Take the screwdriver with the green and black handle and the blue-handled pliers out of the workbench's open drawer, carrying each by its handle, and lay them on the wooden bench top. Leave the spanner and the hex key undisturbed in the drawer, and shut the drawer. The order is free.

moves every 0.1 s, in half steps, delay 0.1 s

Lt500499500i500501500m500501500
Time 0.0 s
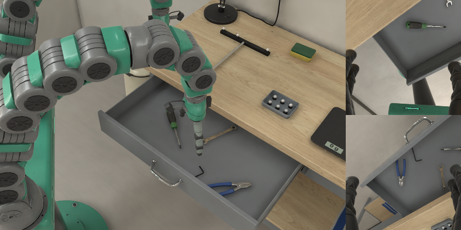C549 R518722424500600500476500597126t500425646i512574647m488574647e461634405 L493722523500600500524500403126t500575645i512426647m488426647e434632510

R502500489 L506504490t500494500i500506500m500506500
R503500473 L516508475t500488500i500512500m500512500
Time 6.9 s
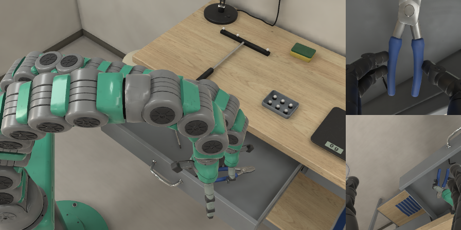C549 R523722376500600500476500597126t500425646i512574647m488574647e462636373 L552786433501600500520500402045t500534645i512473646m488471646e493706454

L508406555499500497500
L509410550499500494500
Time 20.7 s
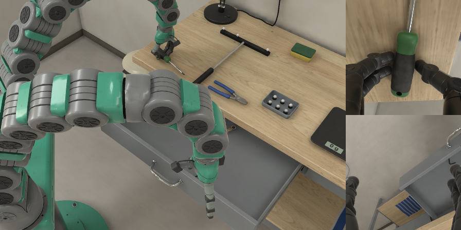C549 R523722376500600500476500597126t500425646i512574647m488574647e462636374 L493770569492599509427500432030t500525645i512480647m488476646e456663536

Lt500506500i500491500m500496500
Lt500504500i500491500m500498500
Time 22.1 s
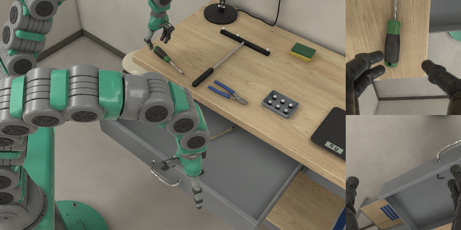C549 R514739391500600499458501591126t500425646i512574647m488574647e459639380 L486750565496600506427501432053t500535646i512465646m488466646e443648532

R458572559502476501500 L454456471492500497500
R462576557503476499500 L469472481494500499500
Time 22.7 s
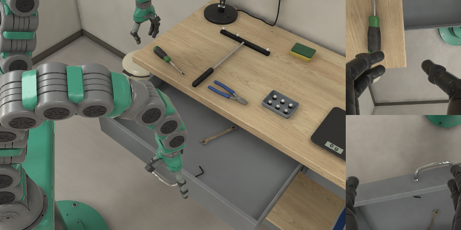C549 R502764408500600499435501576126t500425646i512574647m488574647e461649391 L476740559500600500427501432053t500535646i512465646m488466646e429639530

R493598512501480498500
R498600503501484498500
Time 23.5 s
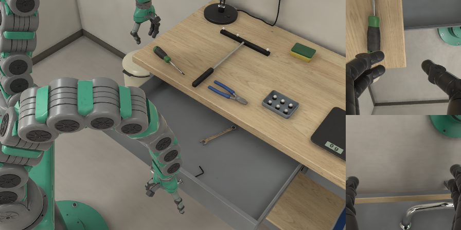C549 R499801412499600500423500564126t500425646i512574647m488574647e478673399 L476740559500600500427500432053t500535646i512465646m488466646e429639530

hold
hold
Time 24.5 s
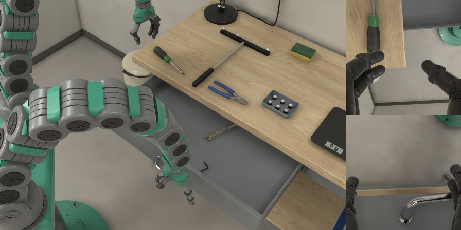C549 R509803423502600504423499564126t500425646i512574647m488574647e482677403 L476740559500600500427500432053t500535646i512465646m488466646e429639530

R562502574511502490500
R560502573511502490500
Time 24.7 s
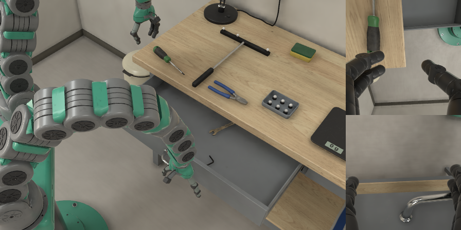C549 R515803431505600508423499564126t500425646i512574647m488574647e484678406 L476740559500600500427500432053t500535646i512465646m488466646e429639530

R560500573511502490500m500501500
R559502572511502490500
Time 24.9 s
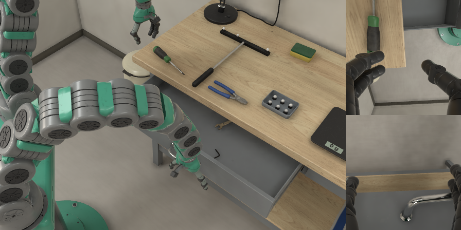C549 R522803438508599511423499563126t500425646i512574647m488574647e486681409 L476740559500600500427500432053t500535646i512465646m488466646e429639530

R560500570509502489500
R557502571511504490500
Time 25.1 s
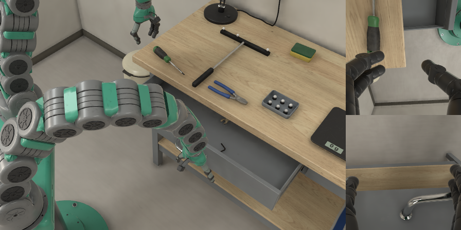C549 R528803446511598515423499563126t500425646i512574647m488575646e488684413 L476740559500600500427500432053t500535646i512465646m488466646e429639530

R559502572511504490500m500499500
R561502571512502489500
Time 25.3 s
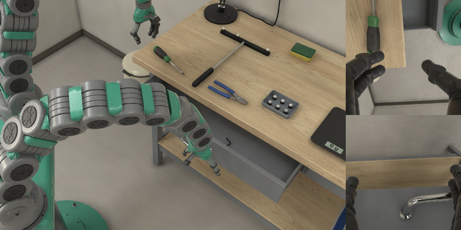C549 R534804453514597518423499564126t500425646i512574647m488575646e490686417 L476740559500600500427500432053t500535646i512465646m488466646e429639530

R561500571512502489500
R559502572509502489500
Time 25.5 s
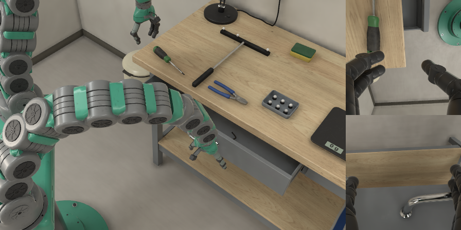C549 R541804461517596522423499563126t500425646i512574647m488575646e492690421 L476740559500600500427500432053t500535646i512465646m488466646e429639530

R561502571509502489500m500499500
R559500572512502489500
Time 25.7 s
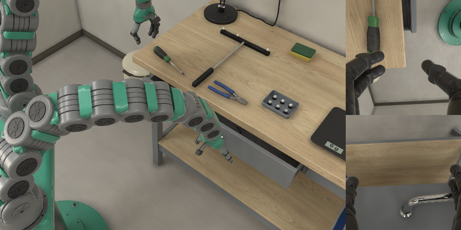C549 R547804469520595525422499563126t500425646i512574647m488575646e493694426 L476740559500600500427500432053t500535646i512465646m488466646e429639530

R554502564508504491500
R547500553504504493500
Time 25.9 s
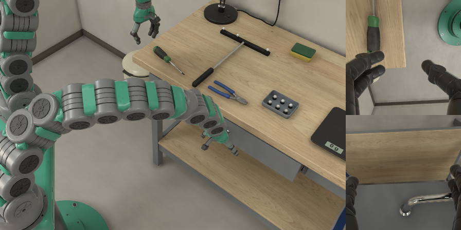C549 R553804476523593529423499563126t500425646i512574647m488574646e493699432 L476740559500600500427500432053t500535646i512465646m488466646e429639530

R536500541
R526502530
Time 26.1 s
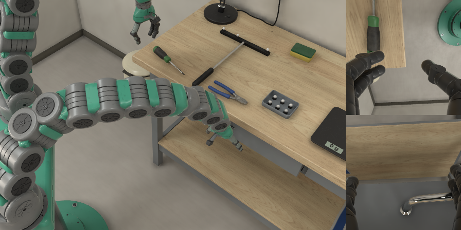C549 R558804482524592530423500563126t500425646i512574647m488574646e494702438 L476740559500600500427500432053t500535646i512465646m488466646e429639530

R517500522m500499501
R514500516
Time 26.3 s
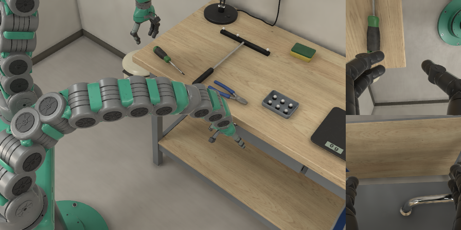C549 R560804485525592530423500564126t500425646i512574647m488574646e495705442 L476740559500600500427500432053t500535646i512465646m488466646e429639530

hold
hold
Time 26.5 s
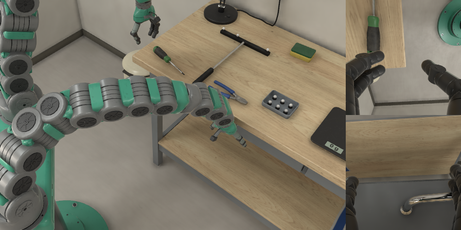C549 R561804486525592530423500564126t500425646i512574647m488575646e495706444 L476740559500600500427500432053t500535646i512465646m488466646e429639530

hold
R488500485
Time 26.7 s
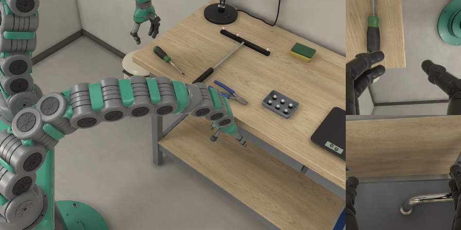C549 R561804486525592530423500564126t500425646i512574647m488575646e495706444 L476740559500600500427500432053t500535646i512465646m488466646e429639530

R473498467
R453490443
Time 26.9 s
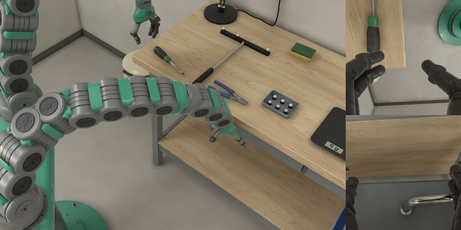C549 R560804484526592530423501564126t500425646i512574647m488574647e495705442 L476740559500600500427500432053t500535646i512465646m488466646e429639530

R441474428
R438458426
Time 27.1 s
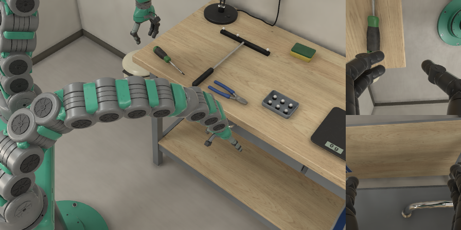C549 R554803477526592530424501564126t500425646i512574647m488574647e493700436 L476740559500600500427500432053t500535646i512465646m488466646e429639530

R444448432
R457454445
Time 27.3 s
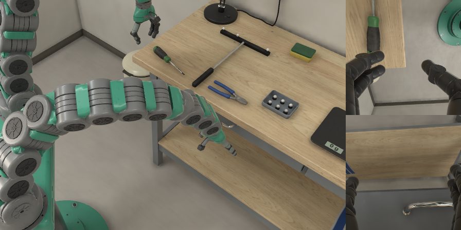C549 R548798470527592530424501565126t500425646i512574647m488574647e491692426 L476740559500600500427500432053t500535646i512465646m488466646e429639530

R471468463
R486482482
